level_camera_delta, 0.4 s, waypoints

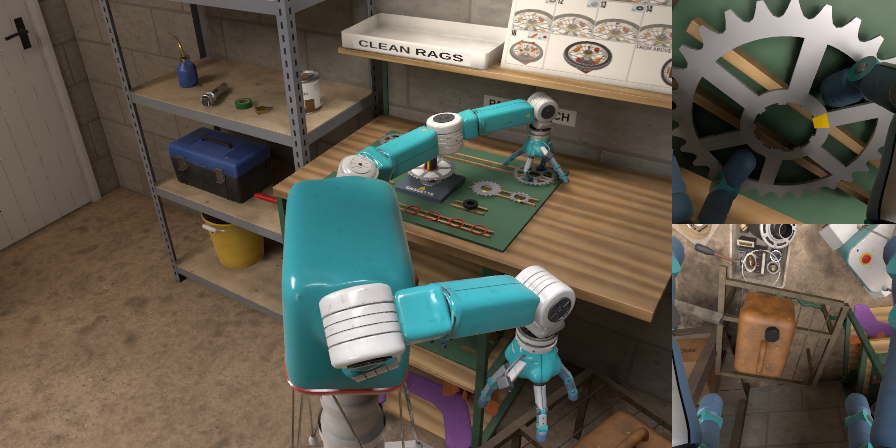R 250 822 704, 0 100 0, -3 0 100, 126, tips 0 -73 123, 72 0 123, 0 72 123, -72 0 123. L 513 947 1636, 0 100 1, -66 0 -75, 55, tips 0 34 114, 96 0 109, 0 -34 115, -96 0 108. Base. Camera 1824, -4 55 83, 100 7 0

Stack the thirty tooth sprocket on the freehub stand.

R499500501500500500500i500500500r500500500 L501500499500501500488t500493497i500500500m500505496r500500500 B500500500
